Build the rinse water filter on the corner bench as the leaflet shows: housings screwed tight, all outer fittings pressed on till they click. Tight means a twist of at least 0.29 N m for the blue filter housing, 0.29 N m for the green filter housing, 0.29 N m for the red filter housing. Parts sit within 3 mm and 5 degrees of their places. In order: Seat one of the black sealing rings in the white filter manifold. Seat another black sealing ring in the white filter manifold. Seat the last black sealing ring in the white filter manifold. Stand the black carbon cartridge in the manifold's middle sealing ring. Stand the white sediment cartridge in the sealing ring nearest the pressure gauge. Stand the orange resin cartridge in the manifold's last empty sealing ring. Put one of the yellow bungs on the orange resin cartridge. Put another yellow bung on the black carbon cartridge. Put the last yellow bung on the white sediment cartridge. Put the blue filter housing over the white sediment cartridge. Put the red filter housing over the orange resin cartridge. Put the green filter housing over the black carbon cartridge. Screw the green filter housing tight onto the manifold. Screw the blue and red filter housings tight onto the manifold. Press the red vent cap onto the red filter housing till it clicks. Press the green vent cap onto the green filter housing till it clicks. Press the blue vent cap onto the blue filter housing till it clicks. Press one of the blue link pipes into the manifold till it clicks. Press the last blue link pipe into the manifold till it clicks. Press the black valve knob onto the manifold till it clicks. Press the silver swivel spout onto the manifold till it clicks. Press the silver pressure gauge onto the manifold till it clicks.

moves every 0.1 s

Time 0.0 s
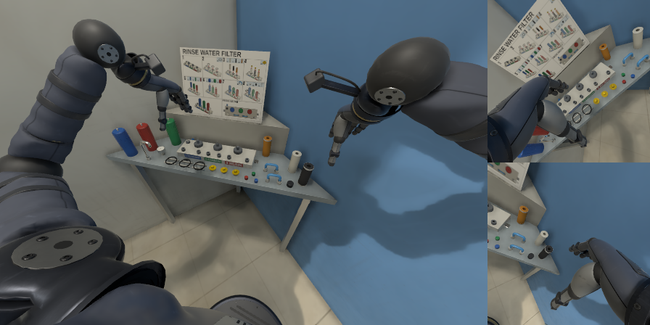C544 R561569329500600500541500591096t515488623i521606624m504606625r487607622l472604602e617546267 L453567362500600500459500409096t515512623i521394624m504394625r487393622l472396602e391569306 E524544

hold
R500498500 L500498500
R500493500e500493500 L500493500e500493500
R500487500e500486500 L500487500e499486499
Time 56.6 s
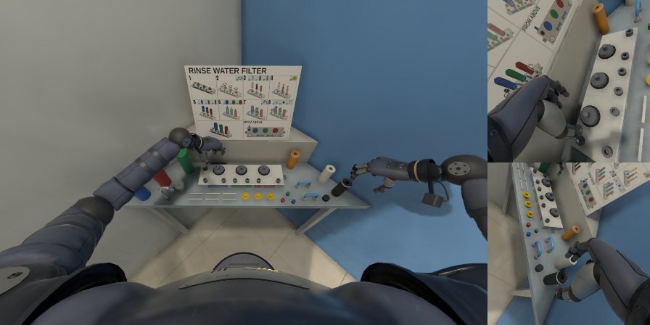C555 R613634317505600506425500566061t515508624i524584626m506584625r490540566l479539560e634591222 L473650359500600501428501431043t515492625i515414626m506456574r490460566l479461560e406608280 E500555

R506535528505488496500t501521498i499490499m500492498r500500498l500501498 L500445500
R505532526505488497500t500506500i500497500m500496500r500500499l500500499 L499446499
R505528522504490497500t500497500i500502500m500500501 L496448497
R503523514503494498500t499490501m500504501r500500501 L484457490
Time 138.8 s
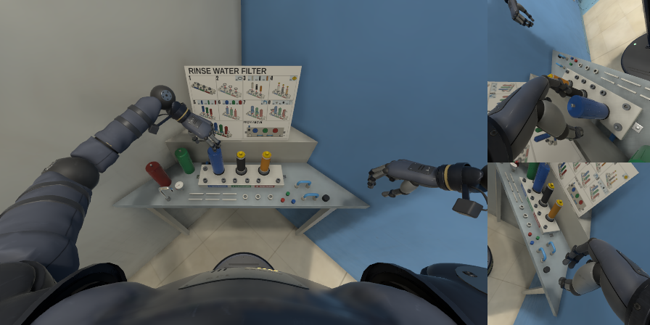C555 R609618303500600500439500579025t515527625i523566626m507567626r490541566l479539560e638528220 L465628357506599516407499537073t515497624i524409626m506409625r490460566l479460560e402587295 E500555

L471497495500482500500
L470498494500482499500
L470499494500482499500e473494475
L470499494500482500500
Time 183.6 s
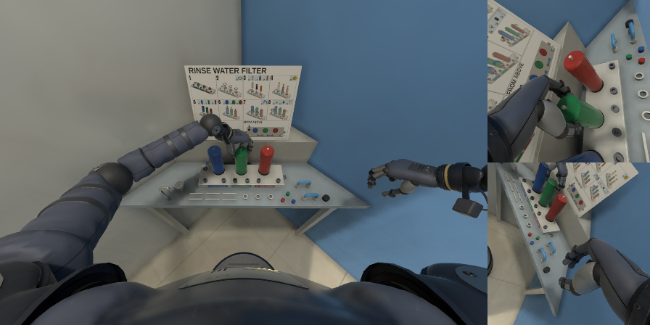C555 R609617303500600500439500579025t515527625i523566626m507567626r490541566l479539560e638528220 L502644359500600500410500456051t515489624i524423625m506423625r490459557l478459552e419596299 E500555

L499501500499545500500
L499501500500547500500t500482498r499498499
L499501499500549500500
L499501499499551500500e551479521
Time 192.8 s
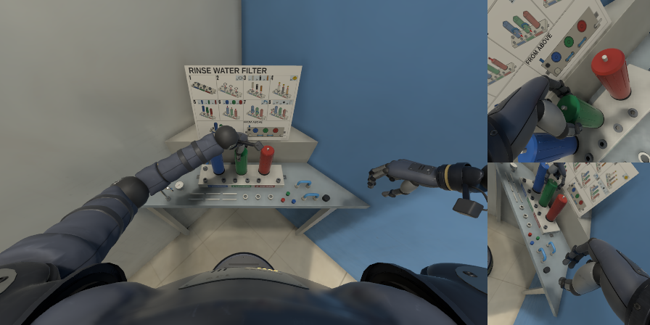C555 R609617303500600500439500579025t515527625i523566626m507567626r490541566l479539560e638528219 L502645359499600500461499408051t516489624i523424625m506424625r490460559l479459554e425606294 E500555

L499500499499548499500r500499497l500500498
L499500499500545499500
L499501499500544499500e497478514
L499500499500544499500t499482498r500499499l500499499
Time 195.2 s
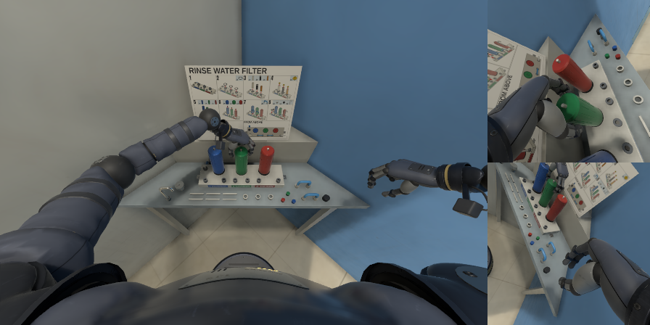C555 R609617303500600500439500579025t515527625i523566626m507567626r490541566l479539560e638528220 L502645359499600500405499469064t515493624i524414625m506414625r490460563l478460557e421596300 E500555

L500499501500452500500r500500502e503534476
L499499501500452500500r500500502l500500502
L499500500501452500500
L500500500501452501500l501500501
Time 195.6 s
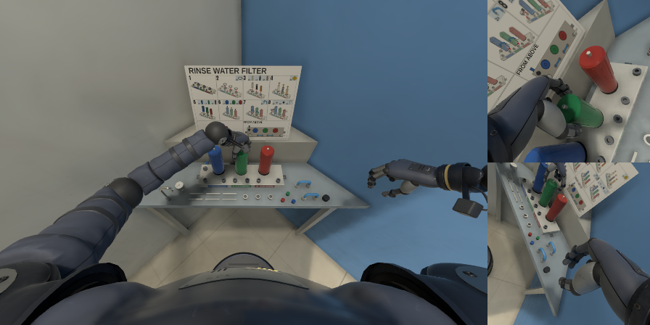C555 R609617303500600500439500579025t515527625i523566626m507567626r490541566l479539560e638528220 L502645359501600499450500414063t515492624i524414625m506414625r490460566l478460559e424608292 E500555

L500500501500452501500t500495500i500505500m500504500l501501501
L500501501500452501500m500505500
L500501500500456501500t500495500i500506500m500505500
L500500499500472501500t501500500i500505500m500505500
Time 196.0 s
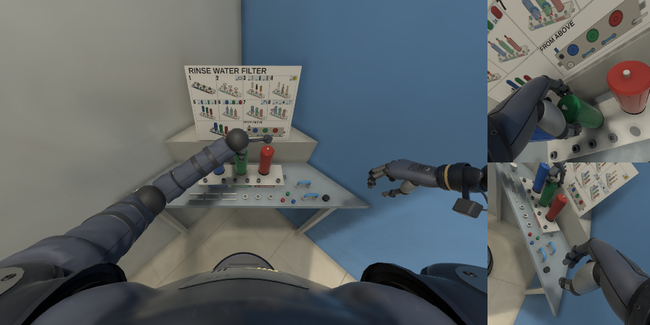C555 R609618303500600500439500579025t515527625i523566626m507567626r490541566l479539560e638528220 L501645359501600500510500400057t514490624i524418625m506418626r490460566l479461559e439614291 E500555

Lt501500500i500505500m500505500
L499501500499498501500i500505500m500505500
Lt501494500i500502500m500502499
L500500499t501482498i499506499m500506498r500499498l500499498
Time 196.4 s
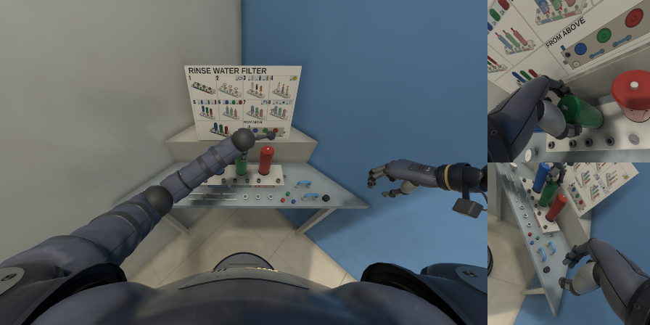C555 R609618303500600500439500579025t515527625i523566626m507567626r490541566l479539560e638528219 L502645359501600500526500404053t515491624i524423625m506422626r490460566l479461559e442614291 E500555

L500500499t502471495i498511498m500511496r500500497l501500497
L499500499500499500500t502470495i498513498m500513497l501500497
L499500500500503500500t502469494i498516497m500515496r500500497l501500498
L500500500500522500500t502470494r500500497l501500498e478495501
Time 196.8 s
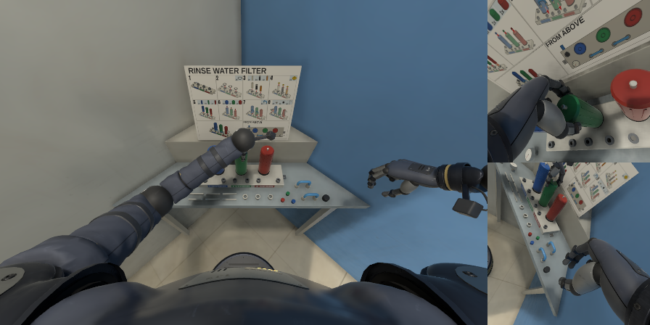C555 R609618303500600500439500579025t515527625i523566626m507567626r490541566l479539560e638528219 L501645359500600500525499403050t515487624i524423625m506422625r490460563l479461556e442615291 E500555

L500500500500543500500l500500498
L500501500500552500500m500515496r500500497l500500498
L500501500500553499500
L500501499500552499500r500499497l500499498
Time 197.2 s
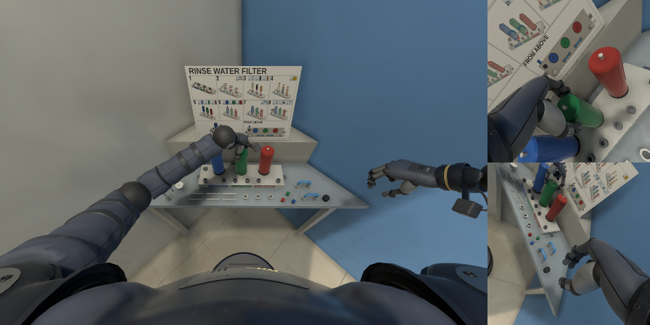C555 R609618303500600500439500579025t515527625i523566626m507567626r490541566l479539560e638528220 L502645359500600499455499411050t515487624i524423625m506422625r490460559l479461554e426609292 E500555

L500501499500550499500
L500500500500543499500
L500500500500535499500r500499498l500499499
L500500499500532499500
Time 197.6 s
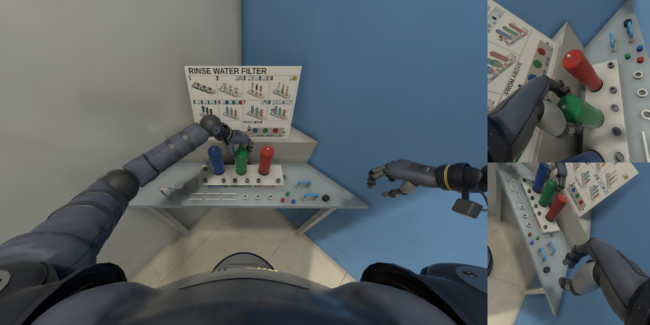C555 R609618303500600500439500579025t515527625i523566626m507567626r490541566l479539560e638528220 L502645359500600500410500455050t518488624i523423625m506423625r490459557l478459552e422601297 E500555

L500500499500531500500t498470493r500499499l500499499
L500500499500531500500t495470493r499498499
L500500498499531499500
L500500498500522499500t487470493i500517497m501512497
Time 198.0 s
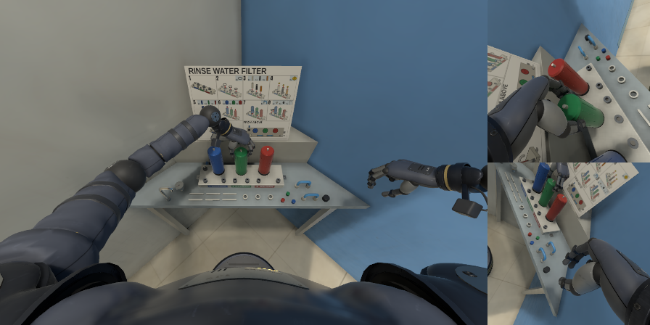C555 R609618303500600500439500579025t515527625i523566626m507567626r490541566l479539560e638528219 L502645359500600499400500499049t525487624i522422625m505424625r490457556l478458551e428597302 E500555

hold
Lt483471493i500515497
L500500500500503500500t482471493m502513496
Lt481471492
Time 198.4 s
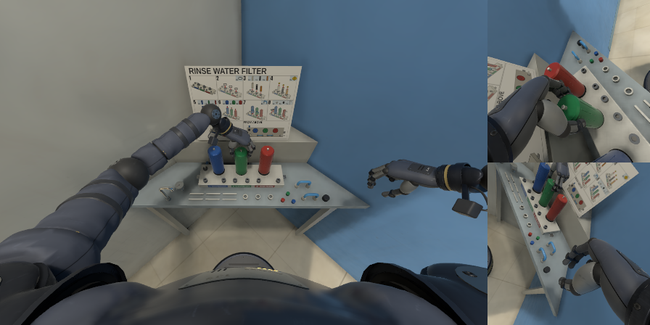C555 R609618303500600500439500579025t515527625i523566626m507567626r490541566l479539560e638528220 L502645359500600500400500506048t525486624i524423625m504424625r490457556l478458551e429597303 E500555

Lt480471492
Lt487474495i500512498m502512497
L500500501t493490499i500505499m501505499
Lt501500500i500499500m500499500
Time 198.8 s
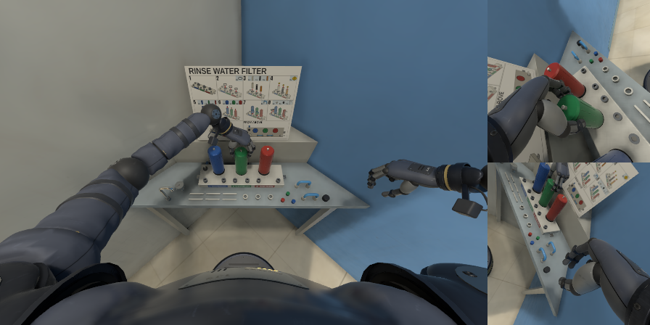C555 R609618303500600500439500579025t515527625i523566626m507567626r490541566l479539560e638528220 L502645359500600500400500506048t525487624i524424625m504424625r490457556l478458551e429597303 E500555

Lt500502500i499498500m500498500
Lt499503500i499497500m500497500
L499500500t498504500i500496500m500496500
Lt494508500i500491500m501490500r500501504l500501501
